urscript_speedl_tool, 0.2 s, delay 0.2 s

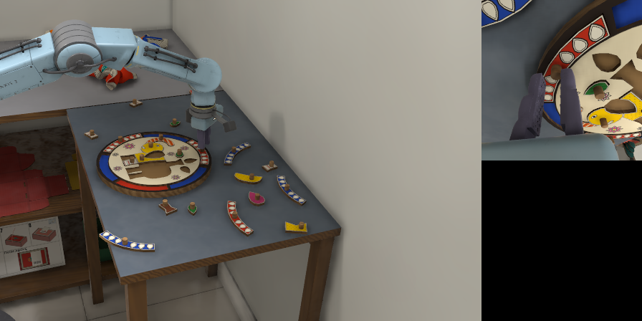R -56 780 1329, 1 100 -1, -43 0 -90, 18. Base. Camera 831, 3 53 85, 100 -6 0

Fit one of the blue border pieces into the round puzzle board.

speedl(in_tool([0.088, -0.087, 0.004, -0.01, 0.61, -0.02]), a=5)
rq_move(192)
set_base([0.000, 0.000, 0.00])
